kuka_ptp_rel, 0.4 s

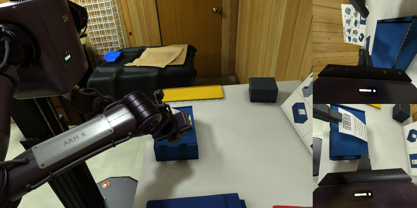R joints 31 60 -46 114 -52 -10 23, 471 -129 945, 31 57 -76, 93 -1 38, 0. L joints -34 -5 -49 112 44 3 -111, 399 -16 951, 97 0 -26, -26 -1 -97, 0. Torso joints 794. Base. Camera 486 -655 1405, -13 83 -54, 99 6 -15

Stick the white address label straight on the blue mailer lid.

R: PTP_REL {A1 0.19, A2 -2.50, A3 -1.09, A4 -0.42, A5 0.18, A6 -2.39, A7 -0.01}
L: PTP_REL {A1 -0.26, A2 0.84, A3 0.57, A4 -1.89, A5 -0.38, A6 1.99, A7 2.11}
L: GRIP(0.0)
